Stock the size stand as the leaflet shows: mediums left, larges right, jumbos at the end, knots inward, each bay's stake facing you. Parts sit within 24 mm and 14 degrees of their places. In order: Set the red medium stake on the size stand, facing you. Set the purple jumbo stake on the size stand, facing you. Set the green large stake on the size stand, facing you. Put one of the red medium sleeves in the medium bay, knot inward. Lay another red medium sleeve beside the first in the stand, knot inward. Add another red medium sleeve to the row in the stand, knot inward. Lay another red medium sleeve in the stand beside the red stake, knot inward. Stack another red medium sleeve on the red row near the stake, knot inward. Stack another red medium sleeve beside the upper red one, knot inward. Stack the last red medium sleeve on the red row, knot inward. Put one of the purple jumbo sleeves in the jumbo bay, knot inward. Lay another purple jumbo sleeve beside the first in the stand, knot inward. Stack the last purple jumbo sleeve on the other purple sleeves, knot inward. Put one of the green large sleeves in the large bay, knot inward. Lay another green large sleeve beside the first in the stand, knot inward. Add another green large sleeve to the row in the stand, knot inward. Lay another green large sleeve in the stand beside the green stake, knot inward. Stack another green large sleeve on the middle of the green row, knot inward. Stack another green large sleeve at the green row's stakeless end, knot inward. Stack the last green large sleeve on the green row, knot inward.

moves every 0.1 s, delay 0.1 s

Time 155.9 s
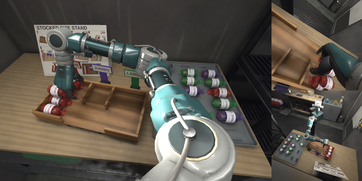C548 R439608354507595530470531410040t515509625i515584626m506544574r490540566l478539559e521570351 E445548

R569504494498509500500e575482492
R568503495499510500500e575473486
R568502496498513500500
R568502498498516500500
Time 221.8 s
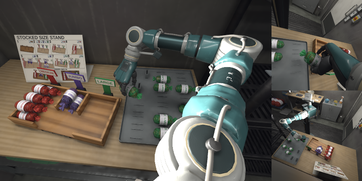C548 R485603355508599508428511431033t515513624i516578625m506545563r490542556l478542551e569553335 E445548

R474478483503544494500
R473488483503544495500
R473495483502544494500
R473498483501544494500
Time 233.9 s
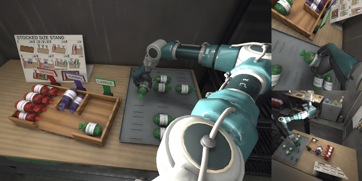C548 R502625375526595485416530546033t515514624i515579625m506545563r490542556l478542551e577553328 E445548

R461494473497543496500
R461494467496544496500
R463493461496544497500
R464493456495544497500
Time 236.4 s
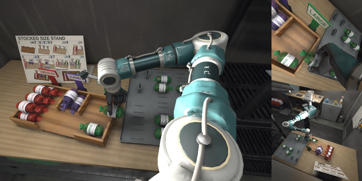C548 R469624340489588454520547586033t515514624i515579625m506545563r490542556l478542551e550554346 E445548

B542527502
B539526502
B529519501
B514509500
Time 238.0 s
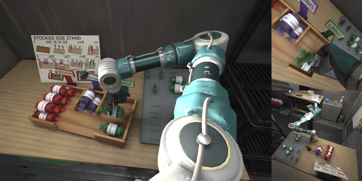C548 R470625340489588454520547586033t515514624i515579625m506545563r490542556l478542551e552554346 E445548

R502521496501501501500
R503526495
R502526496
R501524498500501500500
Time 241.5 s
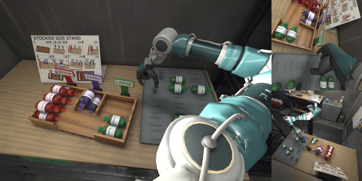C548 R514608363525596488412528539041t515508624i515585626m506543574r490540566l478540559e589553312 E445548

R538500489501456506500e514511474
R536501484500456507500e511511477
R534505477499456506500l500499500e509508480
R533510471498455506500e507508482
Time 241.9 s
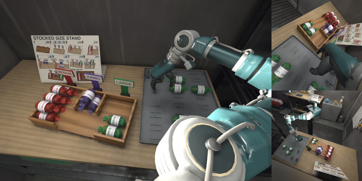C548 R529609358518598503403519482041t515508624i515585626m506543574r490540566l479539559e594558301 E445548

R531517464497455506500e507508481
R530523460496456505500e506506482
R528530455495456504500e506502483
R527533453495456504500e504500486
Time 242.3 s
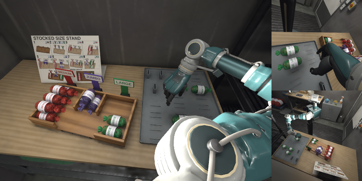C548 R541618343507599507431510428041t515508624i515585626m506543574r490540566l479539559e597560293 E445548

R525535454494458503500e504495489
R523533457494461502500e502484497
R519529465495468501500e500483503
R514524474496476500500
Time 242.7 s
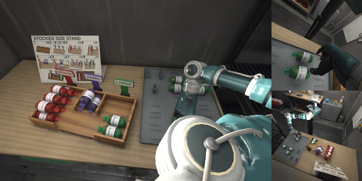C548 R550632326500600502477502403041t515508624i515585626m506543574r490540566l479539559e598556290 E445548

R507517485498485500500
R503511492499492500500
R501505497
hold
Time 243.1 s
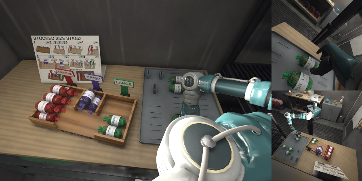C548 R553637321499600500491500400041t515508624i515585626m506543574r490540566l479539559e598555291 E445548

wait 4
R498500501
hold
hold
hold
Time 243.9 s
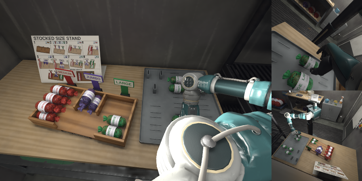C548 R553637321500600500491500400041t515508624i515585626m506543574r490540566l479539559e598555291 E445548

R499507500
R500515500
R501522501500499499500
R501525501
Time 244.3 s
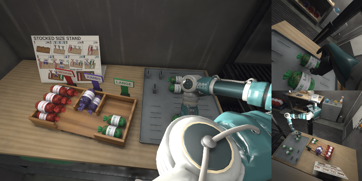C548 R553642322500600500491500400041t515508624i515585626m506543574r490540566l479539559e597556294 E445548

R500522500e497509508
R499516500t500503500i500498500
R499509499t500505500i500496500
R499504499i500496500
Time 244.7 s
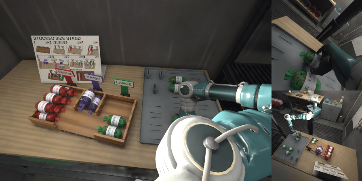C548 R553650322500600500492500400037t515511624i515583626m506543574r490540566l479539559e596558296 E445548

R499501499t500504500i500496500
Rt500499500i500495500
Rt500501500i500497500
Rt501509499i501492499m500500498r500500498l500501499
Rt501517498i501487498m500500497r500500497l501500497
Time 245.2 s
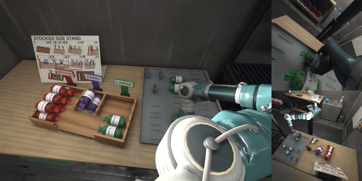C548 R553650322500600500492500400034t515512624i515579626m506543573r490540565l479539559e596559296 E445548

Rt502518498i502484498m500500497r500500497l501501497
Rt501519497i502482497m500500497r500500497
Rm500500497r500500497l501500498
Rm500500497r500500497l500500498
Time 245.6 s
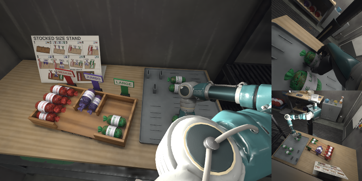C548 R553650322500600500492500400032t515514624i515579625m506543569r490540562l479540556e596559296 E445548

R499494500m500500497r500500497l500500498
R499487500
R498478500500502500500m500500497r500501497l500501498
R495470502500504500500
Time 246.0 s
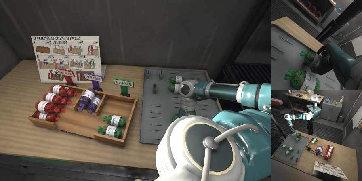C548 R553646322500600500491500400032t515515624i515579625m506543566r490540558l479540553e597557295 E445548

R492466507501510500500e503498490
R487466513502518500500m500501498r499501499l500501499
R481472521503527499500
R476478526503533499500
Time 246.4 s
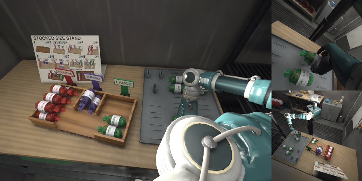C548 R549632327501600502468503405032t515515624i515579625m506544563r490542557l478541552e598556291 E445548

R471485529503539498500m500501499r500502499e498510504
R469489530504542498500
R467493529504543497500
R467496526504543497500
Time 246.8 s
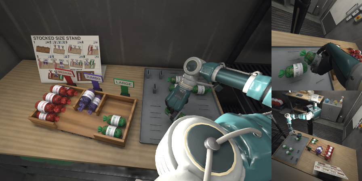C548 R537627339506600504422507437033t515515624i515579625m506545562r490543556l478542551e597558292 E445548

R465498524503543497500
R465499522503543497500e496499510
R464499520502543496500e495497514
R463499517502543496500e494494517
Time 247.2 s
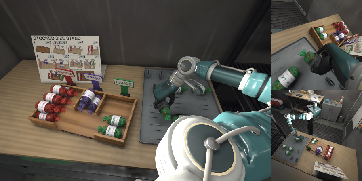C548 R524627349513599500401513493033t515515624i515579625m506545562r490543556l478542551e596557296 E445548

R463500514501541496500e492492522
R464500512501539497500e489492526
R465500510500538497500e487500528
R464499507500538497500e482507532
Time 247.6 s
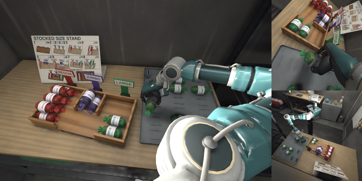C548 R511627354516598491413518546033t515515624i515579625m506545562r490543556l478542551e592555306 E445548

R463499505499539498500e478506536
R461499503499540498500e471504542
R460499501498542498500
R458499500498543498500
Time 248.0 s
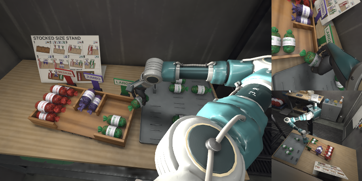C548 R495627355512597480450523584033t515515624i515579625m506545562r490543556l478542551e581557323 E445548

R459500498497543499500
R460501497497541500500
R466503497498536500500
R473504497498529500500
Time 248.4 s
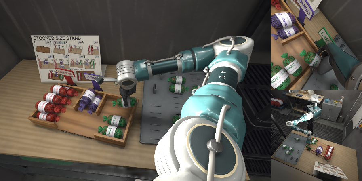C548 R480628354500596473502527596033t515515624i515579625m506545562r490543556l478542551e560553341 E445548

R481504497499521501500
R490504498499513501500
R496503498
R499501499500502500500
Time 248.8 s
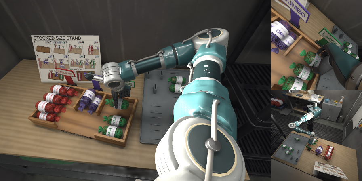C548 R474630354493596472522529593033t515515624i515579625m506545562r490543556l478542551e552552346 E445548

hold
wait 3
R501499498
R501499497
hold
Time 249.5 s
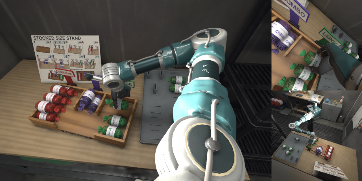C548 R474630354493596472522529593033t515515624i515579625m506545562r490543556l478542551e551552346 E445548

R501499498
hold
Rt502518498
R500501498
R501506498
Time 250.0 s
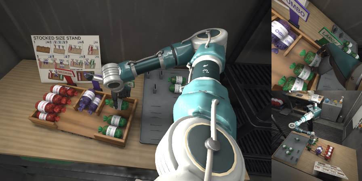C548 R474630353493596472522529593033t515515624i515579625m506545562r490543556l478542551e551552346 E445548

R501513498
R501519498
R500522498
R500522498
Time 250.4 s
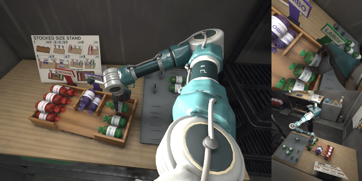C548 R474638353493596472523529593033t516515625i515579625m506545562r490543556l478542551e549553347 E445548

R500520498e493500504
R501516498
R500510499t501511499i501489499
R501506499t500502500i500498500
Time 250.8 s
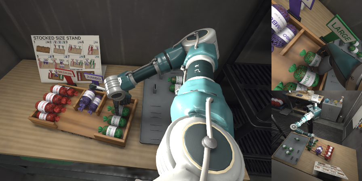C548 R474645353493596472523529593033t516514625i515579626m506545562r490543556l478542551e546554348 E445548

Rt500499500i500501500
R500501498t500499500i500502500
Rt500498500i500502500
Rt500497500i500502500
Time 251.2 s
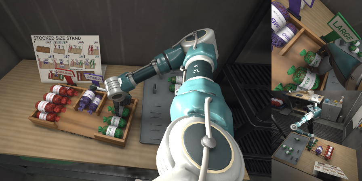C548 R474646353493596472523529593036t516513625i515582626m506545562r490543556l478542551e546554348 E445548

Rt500496500i500502500
Rt500496500
Rt500495500
hold
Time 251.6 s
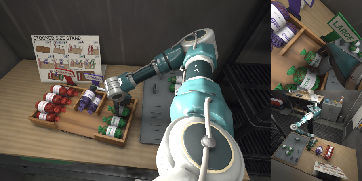C548 R474646353493596472523529593037t516512625i515584626m506545562r490543556l478542551e546554348 E445548

Rt500494500
R500498498
R500494497t500493500
R499491495
R499489492t500493499
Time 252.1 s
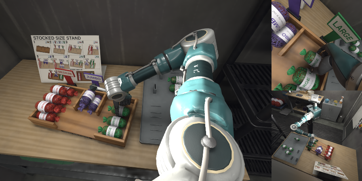C548 R474644353493596472523529593039t516510625i515584626m506545562r490543556l478542551e547554348 E445548

R498491490
R498493490
R498495492t500497500
R499495495
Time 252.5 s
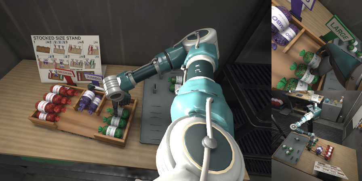C548 R473641350493596472522529593044t516505624i515584626m506545562r490543556l478542551e547553348 E445548

R500494497t500503501i500499500
R501492499500499501500t500505501i501498500
R503489500500495501500i500498500
R506486501501489500500t500502500i500499500m500499502r500499501l500499501
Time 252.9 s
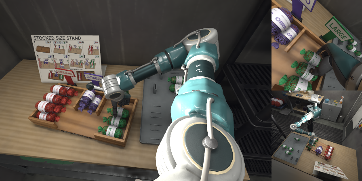C548 R474639349493596472521529593042t516508625i516584626m506545562r490543556l478542551e549553347 E445548

R509485501502481499500t499500500i499501500m500498512r500497510l501498508
R512485500503473499500l501498508
R515486499503466500500m500499507
R518488496503461501500i500501500m500501502
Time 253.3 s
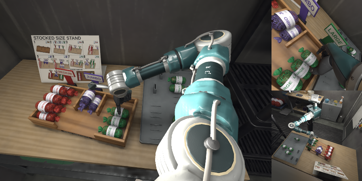C548 R478633350502596474493526596040t515509625i515584626m506543573r490540565l479539559e560553341 E445548

R519491495503457501500
R520492494503456501500e543509465
R521492495503456502500e539507464
R522493494502457503500e536506463
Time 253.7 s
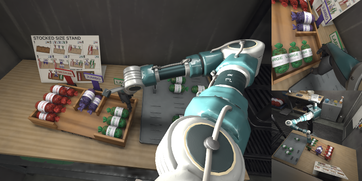C548 R486629349513598483440522577041t515509625i515585626m506544574r490540566l479539559e577556328 E445548

R525495494502458503500e530498466
R526497494502461503500e524488472
R528498495501462503500
R530498495500463502500
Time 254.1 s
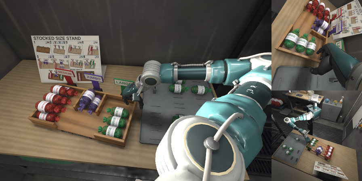C548 R496627348515599494407516533041t515509625i515585626m506544574r490540566l479539559e587553316 E445548

R532499495500464503500
R535500494500463503500
R540500493499460503500
R544500493498457503500
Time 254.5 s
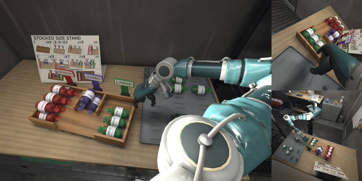C548 R509627346512599502402512483041t515509625i515585626m506544574r490540566l479539559e592552308 E445548

R548502492497456504500e505506490
R551504492497455503500e502506495
R554506492496455502500e500503499
R554509493496456501500e499499502
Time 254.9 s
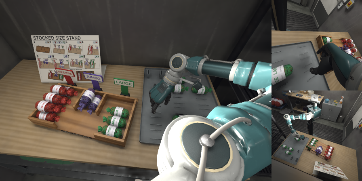C548 R529627344504600505429506430041t515509625i515585626m506544574r490540566l479539559e593553304 E445548

R552513493496459501500
R547514494496463500500
R538513495497470499500
R528512497498478499500
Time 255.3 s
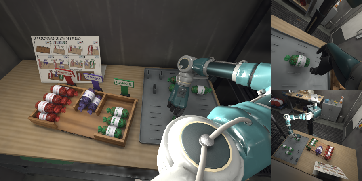C548 R549633341499600502475501403041t515509625i515585626m506544574r490540566l479539559e593552305 E445548

R516510498498487499500
R507507499499493499500
R502503499
hold
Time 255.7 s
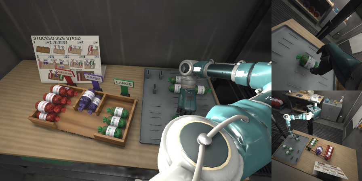C548 R555637341499600500491500400041t515509625i515585626m506544574r490540566l479539559e592551306 E445548

hold
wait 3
R498500500
R497500501
hold
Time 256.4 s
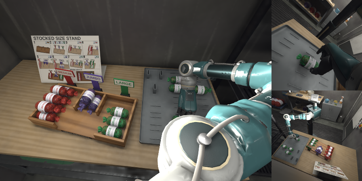C548 R555637341500600500492500400041t515509625i515585626m506544574r490540566l479539559e592551307 E445548

hold
hold
R500507499
R501515499e498505506
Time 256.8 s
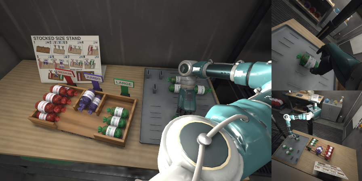C548 R555638341500600500492500400041t515509625i515585626m506544574r490540566l479539559e592551307 E445548

R501522499
R500525499
R500522499
R499516499t500501500i500498500
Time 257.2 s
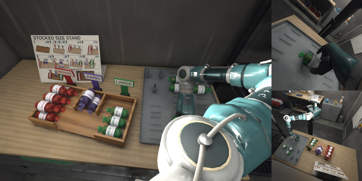C548 R555647341500600500491500400041t515509625i515585626m506544574r490540566l479539559e590553311 E445548

R499509499t500503500i500496500
R499504499i500496500
Rt500503500i500495500
Rt500503500i500495500
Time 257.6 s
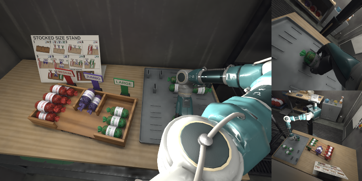C548 R555649341500600500492500400035t515512625i515580626m506544574r490540566l479539559e589553312 E445548

Ri500499500
Ri501497500
Rt501509499i501490499m500500498r500500498l500500498
Rt501515498i501483497m500500497r500500497
Rt501517498i501483497m500500497r500500497l501500497
Rt501519497i502481497m500500497r500500497
Rm500500497r500500497l501501498
